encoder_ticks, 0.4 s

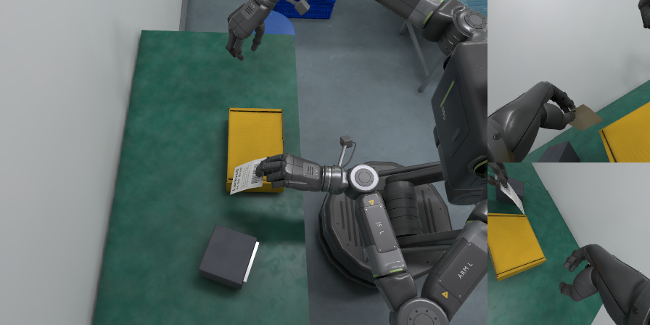R joints 103 41 -68 81 86 -77 4, 619 -191 998, 0 0 -100, 81 58 0, 29, tips 15 25 124, 24 69 125, 6 69 125, -10 40 66, -22 39 60. L joints 81 51 -79 130 -8 -71 86, 574 139 958, 78 -10 -62, -62 4 -78, 0, tips 15 -42 124, 24 -53 125, 6 -54 125, -10 -42 56, -22 -42 51. Torso joints 177. Base. Camera 635 533 1818, -2 -44 -90, -100 -2 3
3223,2519,1277,2971,3028,1166,2092,29,15,25,124,24,69,125,6,69,125,-10,40,66,-22,39,60,2971,2631,1148,3523,1952,1240,3030,0,15,-42,124,24,-53,125,6,-54,125,-10,-42,56,-22,-42,51,177,0,0,2048

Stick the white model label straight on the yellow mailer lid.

3222,2520,1278,2972,3028,1166,2092,29,15,24,124,24,69,125,6,69,126,-10,41,66,-22,39,60,2958,2400,1115,3451,1865,1029,3014,0,15,-50,121,22,-47,123,6,-50,122,-10,-42,56,-21,-41,52,177,0,0,2048
